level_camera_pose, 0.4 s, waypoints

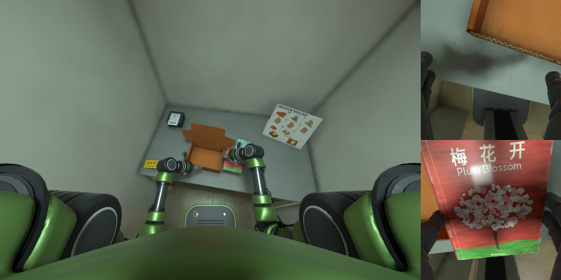R 145 838 329, 2 99 11, 97 1 -23, 110, tips 0 -61 146, 12 66 147, -12 66 147. L -135 853 287, 0 96 27, 100 0 0, 126, tips 0 75 145, 12 -74 147, -12 -74 147. Base. Head 0 60. Camera 1744, 0 87 50, 100 0 0
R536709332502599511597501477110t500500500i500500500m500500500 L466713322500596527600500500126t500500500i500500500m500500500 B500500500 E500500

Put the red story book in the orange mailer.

R493711345500600500597500477095t500513502i500487503m500489503 Lt500499500
